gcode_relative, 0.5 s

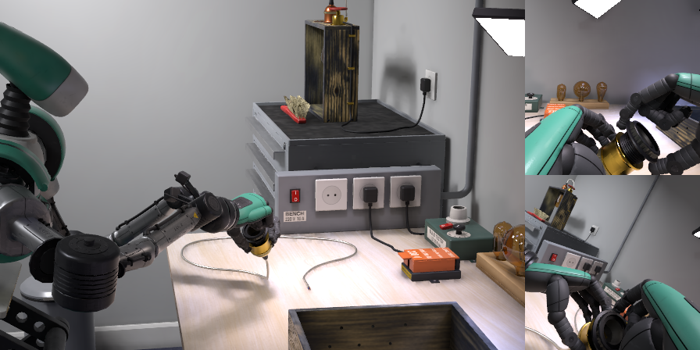R 560 -35 920, 32 51 -80, 68 46 57, 30, tips 15 16 124, 15 77 126, 6 43 65, -10 40 58, -21 41 53. L 573 -9 891, 27 -78 -57, -92 -4 -39, 40, tips 15 -19 124, 21 -73 126, 4 -76 125, -12 -68 122, -28 -70 109. Camera 308 -1719 1455, 15 96 -24, 99 -16 0

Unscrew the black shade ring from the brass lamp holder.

T1 G91 G1 X-0.3 Y0.2 Z0.0 A-4.1 B-5.8 C9.7 S14.8
T1 M100 (middle) 0.0 1.0 -1.5
T1 M100 (ring) -1.0 0.8 -0.3
T1 M100 (little) -0.3 0.9 -1.1
T2 G91 G1 X0.0 Y-0.1 Z0.0 A0.0 B0.0 C0.0 S25.0
